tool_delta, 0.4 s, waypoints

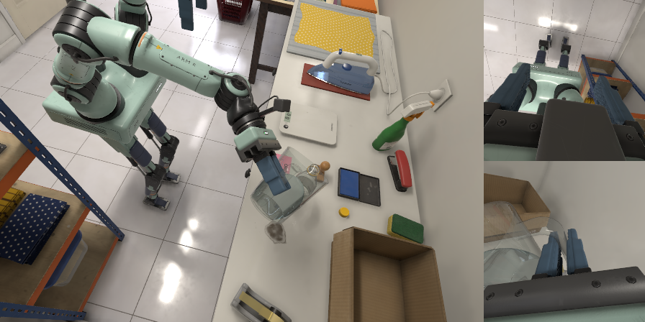R 122 452 235, 46 26 -85, -58 -64 -50, 13. L -80 363 660, 0 100 0, -23 0 -97, 94. Camera 769, 9 84 54, 99 -10 0

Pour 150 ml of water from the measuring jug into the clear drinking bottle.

R512496496496501491487 L500500500
